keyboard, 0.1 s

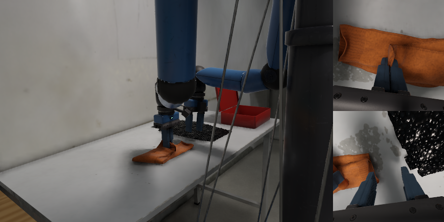R 100 316 1049, -11 99 -8, 80 14 59, 49. L -12 347 959, -1 100 0, -69 -1 -72, 6. Base. Camera 384, -1 22 98, 100 5 0

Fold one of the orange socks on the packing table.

L> d3 w2 z28
